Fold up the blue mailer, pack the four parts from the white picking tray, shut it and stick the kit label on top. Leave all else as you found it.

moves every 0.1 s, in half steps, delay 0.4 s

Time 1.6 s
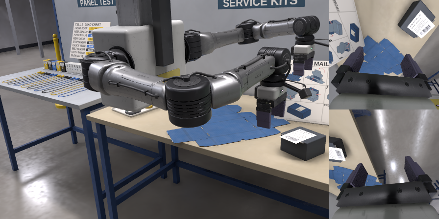C520 R574597476500600500436500423094e511560426 L635586573500600500437500423094e595552644

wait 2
R500494500 L500494500
R500480500e500482500 L500480500e500482500
R500464500e500464500 L500464500e500464500
R502454501e500454500 L500454500e500456500
R500454500e500456500 L500454500e500458500
R500460500e500460500 L500460500e500460500
R500474500e500468500 L500474500e500464500
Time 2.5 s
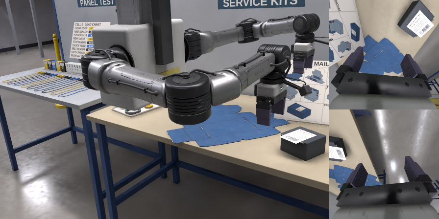C520 R574594476500600500436500423094e511558426 L635583573500600500437500423094e595551644

hold
hold
hold
hold
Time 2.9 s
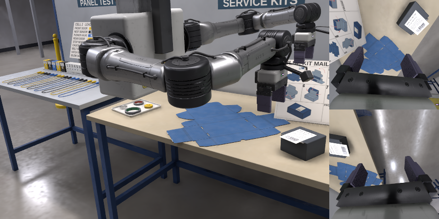C520 R574584476500600500436500423094e511548426 L635574573500600500437500423094e595541644

hold
hold
hold
hold
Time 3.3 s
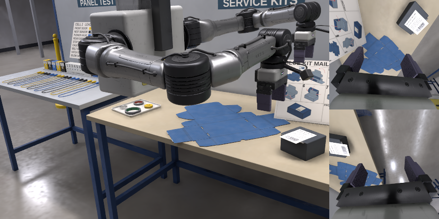C520 R574584476500600500436500423094e511547426 L635574573500600500437500423094e595539644

hold
B500500504
B500500511
B500499517
B500499523
B500499530
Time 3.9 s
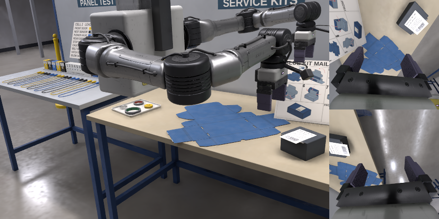C520 R574584476500600500436500423094e511546426 L635573573500600500437500423094e595539644

B500499536
B500498542
B500498547
B500498552
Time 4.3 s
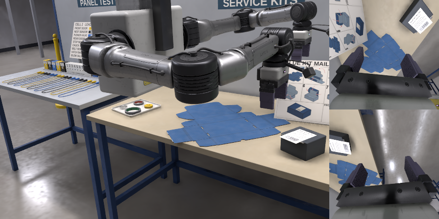C520 R577584481500600500440500420094e516546427 L633573581500600500440500420094e590539649

B499498558
B499497563
B500497566
B499497570
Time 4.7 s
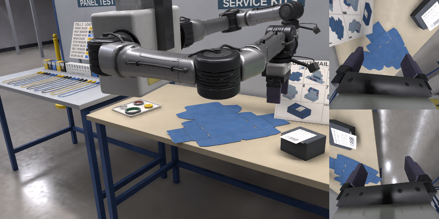C520 R584584493500600500451500413094e530546432 L628573599500600500451500413094e576539662

B498497573
B498496576
B498496579
B498497581
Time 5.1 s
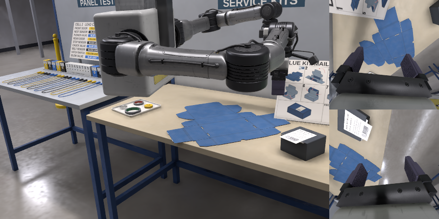C520 R591584514500600500468500405094e550546444 L614573626500600500468500405094e552539678

B498497583
B498497584
B497497584
B497497584
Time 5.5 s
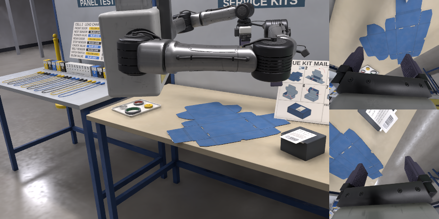C520 R594584540500600500490500400094e570546462 L590573654500600500491500400094e518539690

B497497583
B496497582
B496498580
B497498579
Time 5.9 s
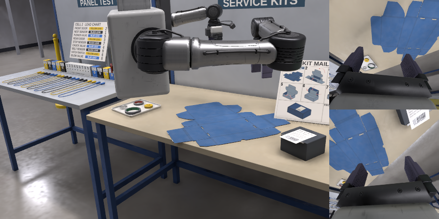C520 R590584569500600500516500401094e586546488 L557573679500600500516500401094e478539695

B497498577
B497499573
B497499569
L500500500 B497499566
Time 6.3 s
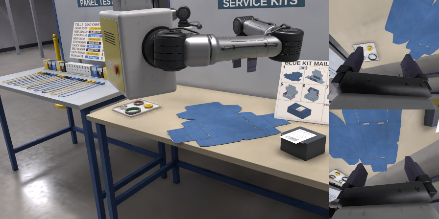C520 R578584596500600500540500408094e595546517 L519573694500600500541500409094e438539690

B497499562
B497500557
B498500552
B498499546
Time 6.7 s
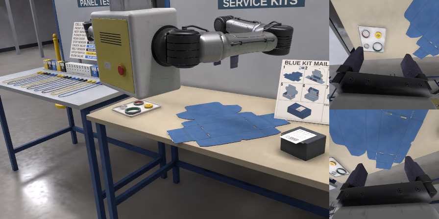C520 R562584617500600500560500420094e596546544 L482573700500600500560500420094e405539678

B499500541
B499500535
B499500529
B499500523
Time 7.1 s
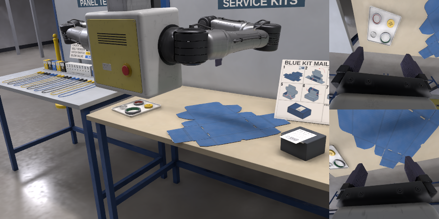C520 R546584631500600500573500432094e593546565 L453573698500600500573500432094e380539663

B499500516
B500500509
hold
hold
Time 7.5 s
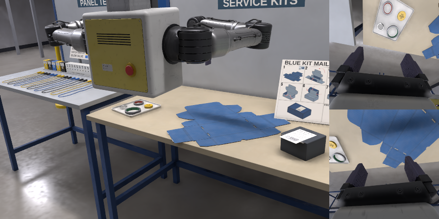C520 R535584639500600500580500440094e589546578 L436573695500600500580500440094e367539652

hold
hold
R512506497500500500497 L521510488500496500500
R528514491503500499490 L545520472500492500493
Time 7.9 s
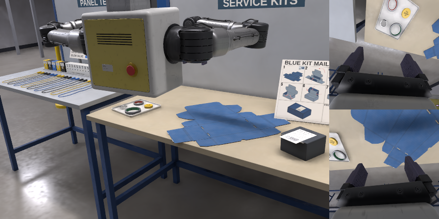C520 R532584641500600500582500443094e588546582 L430573694500600500582500443094e363539648

R547524484503498497500 L573532456500488500500
R559530481503498497486 L591540444500484500489
R571536479505498498500 L600544438500482500500
R576538477506498496491 L604544435500480500485
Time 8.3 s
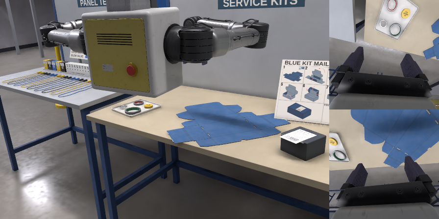C520 R533584640500600500582500443094e588547581 L432574693500600500583500444094e364539649

R579540476506498496500 L604546435500480500500e574508549
R577540475506498496491 L601546436500482500495e584506547
R577540475506498496500 L603544437499482497500e592510544
R577540475506498496491 L604544435499482497495
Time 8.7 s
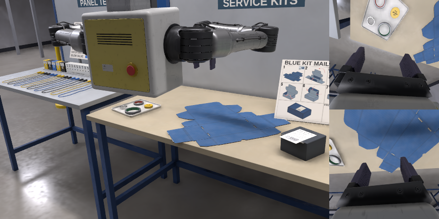C520 R545591637502600503583500444075e596550572 L451582681500600501589501454084e373541656

R579540476506498496500 L604544435500480500500
R579540476506498496491e525508443 L603546437500480500496
R579540476504498495500 L603546437500482500500
R579540476506498496491 L601544436499482497495e619530510
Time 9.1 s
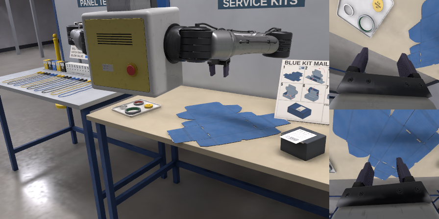C520 R562600631505600508584501445057e605554559 L473592667500600500594500467073e392543667

R577540475506498496500 L601544436499482497500e621530500
R577540475506498496491 L601546436500482500496e620536491
R579540476506498496500 L604546435500480500500e623538481
R579540476506496496491 L604544435501480498495e618536472
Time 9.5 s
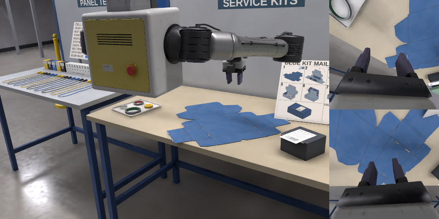C520 R580609626507599512585500447040e610557546 L496602653499600500598501481064e417549673

R577540475506496496500 L603544437501482498500e613536463
R577540475506498496494 L602546439500482500495e611536453
R577540475506498496500 L602546439500480500500e606538445
R572542477506498496495 L603546437501482498496e600536438
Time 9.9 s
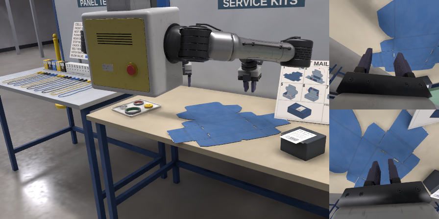C520 R597617621510598517585500448022e613559535 L518612639499600500600501496055e444557671

R559552481 L600548438501482498500e598536428
R546562486503500497500 L594552443501482498500e587534425
R526564492 L571568460501486498500e564538432
R508562497 L544584476501492498500e538544445
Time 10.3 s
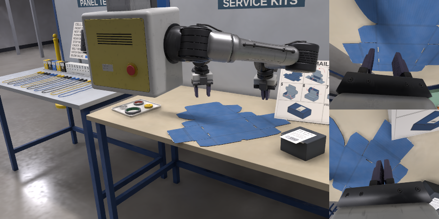C520 R614626615512597521587500450005e615562527 L541622624499600500599501510045e469565661

R497548501 L519576491
R497532501 L504556502
R499514502 L500530504
hold
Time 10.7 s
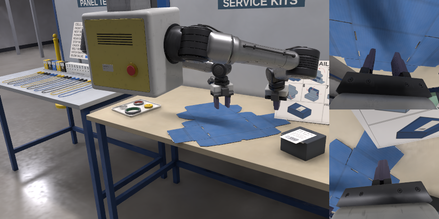C520 R624639612513596523587500451000e614567524 L561635612499600500597500523041e488573645

L501500503500500500500
L498500504
hold
hold
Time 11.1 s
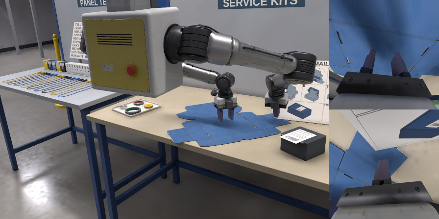C520 R624647612513596524587500451000e612570526 L563647610500600500597500524041e490579639

hold
hold
L499500502
hold
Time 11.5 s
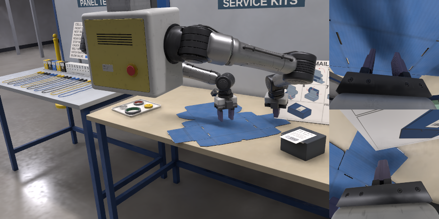C520 R624647612513596524587500451000e612570526 L563647611500600500597500524041e490579639

hold
hold
hold
hold
R502500501 L500502500
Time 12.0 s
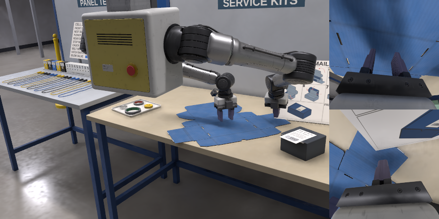C520 R624647612514596524587500451000e612570526 L563647611500600500597500524041e490579639

R505506504 L502514501
R506512507500498500500 L503528503500498500500
R506516507 L503530503
R507514508 L503528503
R507512508 L502524501
R507510508 L500518500
R511506514 L500512500
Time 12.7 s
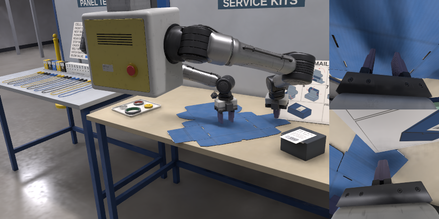C520 R625648613513596524587500451000e612571527 L564651611500600500597500525041e490581638

R518502519
R521500522
R521500522
R526498525
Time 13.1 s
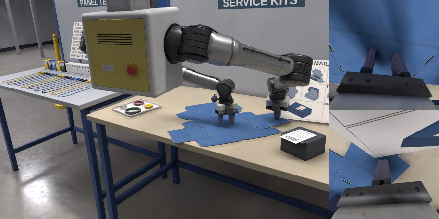C520 R627651615513596524587500451000e611573530 L564655612500600500597500525041e490583636

R526498525
R531496529 L495512496
R538496537
R536500542
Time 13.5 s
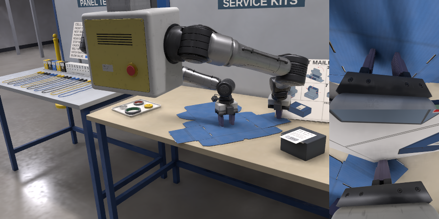C520 R630651619512596523588500452000e609574535 L565655612500600500597500525041e490583636

R528502545
R523502537
hold
hold
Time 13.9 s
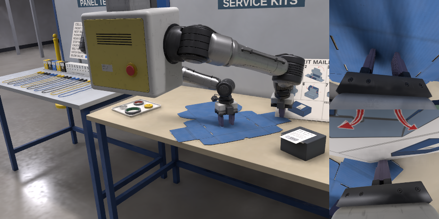C520 R634651621512597522587500451000e608574539 L564655612500600501597500525041e490583636

hold
R509504515503500497500
hold
hold
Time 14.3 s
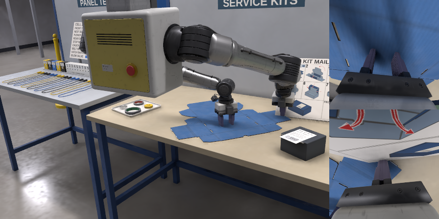C520 R636651625512597522587500451000e606575543 L564655612500600501597500525041e490583636

hold
R508504510
hold
hold
hold
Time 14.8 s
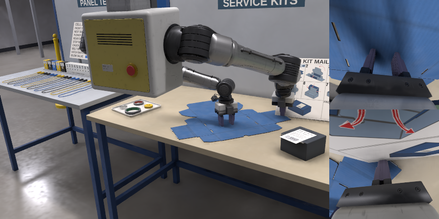C520 R636651626512597523587500452000e606575544 L564655613500600501597500525041e490583636

hold
hold
hold
hold
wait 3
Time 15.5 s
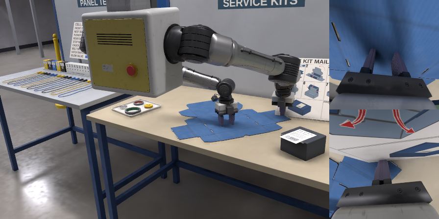C520 R636651626512596523588500452000e606575544 L565655612500600501597500525041e490583636

hold
hold
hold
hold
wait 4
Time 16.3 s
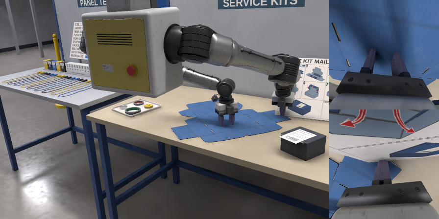C520 R637651627513596524588500452000e606575544 L565655612500600501597500525041e490583636

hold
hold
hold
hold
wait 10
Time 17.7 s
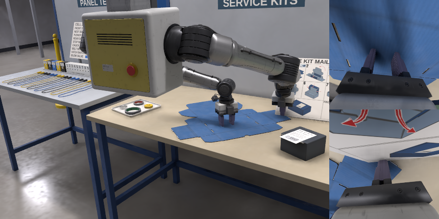C520 R637651627513596524588500452000e606575544 L565654612500600501597500525041e491583636

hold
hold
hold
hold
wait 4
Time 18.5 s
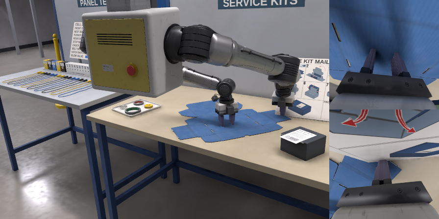C520 R637651627513596524588500452000e606575544 L565654612500600501597500525041e491583636

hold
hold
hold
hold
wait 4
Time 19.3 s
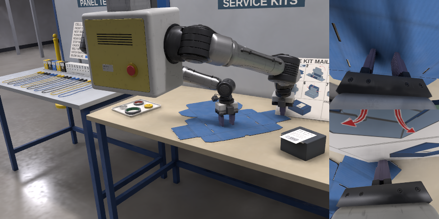C520 R637651627513596524588500452000e606575544 L565655612500600501597500525041e491583636

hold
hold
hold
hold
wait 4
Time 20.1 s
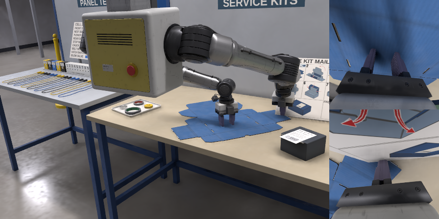C520 R637651627513596524588500452000e606575544 L565655612500600501597500525041e491583636

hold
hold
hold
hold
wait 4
